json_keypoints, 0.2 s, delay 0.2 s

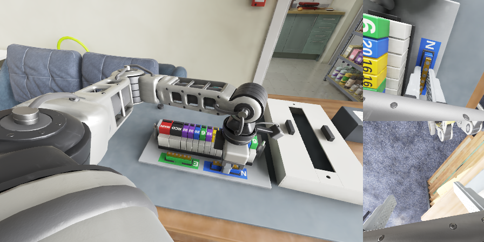R 296 -359 300, 0 0 -100, 0 100 0, 110. L 357 176 36, 0 2 -100, -82 -58 -1, 12. Base. Head 49 40. Camera 94 63 413, 51 58 -64, 75 -66 0
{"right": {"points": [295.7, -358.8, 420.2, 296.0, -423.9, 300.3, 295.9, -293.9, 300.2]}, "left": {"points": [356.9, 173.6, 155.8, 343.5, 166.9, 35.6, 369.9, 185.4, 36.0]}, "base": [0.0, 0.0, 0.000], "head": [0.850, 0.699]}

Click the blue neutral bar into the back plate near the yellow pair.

{"right": {"points": [297.9, -357.8, 420.1, 298.0, -423.0, 300.2, 297.9, -293.0, 300.1]}, "left": {"points": [356.4, 175.9, 140.2, 348.5, 170.5, 20.2, 365.0, 182.1, 20.3]}, "head": [0.848, 0.699]}
